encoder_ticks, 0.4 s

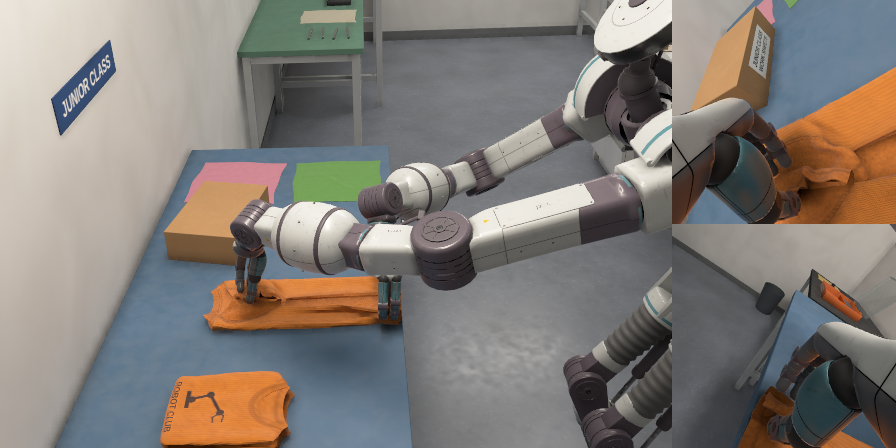R joints 65 32 -50 105 78 -68 -37, 623 28 838, 1 15 -99, 4 99 15, 32, tips 22 32 153, 30 84 154, 6 84 154. L joints 101 10 -81 44 91 -55 -51, 962 -33 852, 16 16 -97, -27 96 11, 32, tips 22 -32 153, 30 -84 154, 6 -84 155. Torso joints 455. Base. Camera 687 1425 1892, 3 -86 -51, -100 -2 -4
2787,2415,1482,3243,2930,1276,1624,32,22,32,153,30,84,154,6,84,154,3196,2161,1128,2545,3080,1423,1467,32,22,-32,153,30,-84,154,6,-84,155,455,0,0,2048

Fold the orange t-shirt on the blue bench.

2816,2418,1457,3251,2908,1250,1658,31,21,32,153,30,83,154,6,84,154,3183,2171,1159,2548,3108,1437,1443,30,22,-32,154,30,-84,154,6,-83,155,454,0,0,2048
